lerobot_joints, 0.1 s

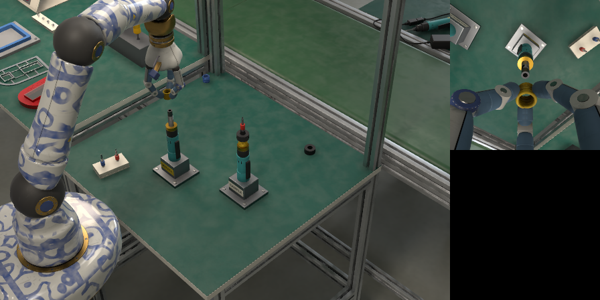R joints 6 22 34 93 -13 68 -71, 493 157 1029, 1 0 -100, -21 98 0, 17, tips 0 -15 146, 15 9 146, -15 9 146. Torso joints 505. Base. Camera -258 -1103 2097, 45 61 -66, 79 -61 -3
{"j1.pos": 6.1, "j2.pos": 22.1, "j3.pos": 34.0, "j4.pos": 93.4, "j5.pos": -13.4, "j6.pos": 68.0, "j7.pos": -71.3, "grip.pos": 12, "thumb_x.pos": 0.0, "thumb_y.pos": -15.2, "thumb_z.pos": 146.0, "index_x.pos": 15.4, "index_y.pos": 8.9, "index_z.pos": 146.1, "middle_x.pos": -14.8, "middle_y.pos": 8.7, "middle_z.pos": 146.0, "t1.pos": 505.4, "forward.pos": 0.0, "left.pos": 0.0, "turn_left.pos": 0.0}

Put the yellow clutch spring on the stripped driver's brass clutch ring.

{"j1.pos": 6.1, "j2.pos": 22.4, "j3.pos": 33.8, "j4.pos": 94.0, "j5.pos": -13.6, "j6.pos": 67.1, "j7.pos": -71.3, "grip.pos": 2, "thumb_x.pos": 0.0, "thumb_y.pos": -5.2, "thumb_z.pos": 141.8, "index_x.pos": 2.4, "index_y.pos": 2.1, "index_z.pos": 139.6, "middle_x.pos": -3.0, "middle_y.pos": 1.7, "middle_z.pos": 139.6, "t1.pos": 505.2, "forward.pos": -0.1, "left.pos": 0.1, "turn_left.pos": 0.0}
